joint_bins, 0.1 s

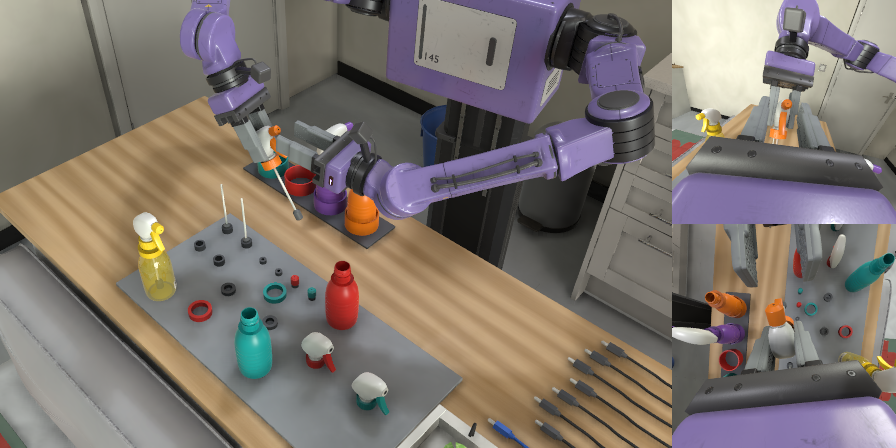R joints 112 52 74 92 101 87 -85, 544 -172 258, 1 48 -87, 100 6 5, 29. L joints 96 26 69 83 51 -48 69, 548 -108 308, -1 -100 10, -100 1 0, 40. Torso joints 807. Base. Camera 1284 444 945, -63 -40 -67, -54 84 0

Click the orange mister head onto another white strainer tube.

133 127 128 136 123 132 113 51 130 139 122 137 124 122 130 207 128 128 128 128
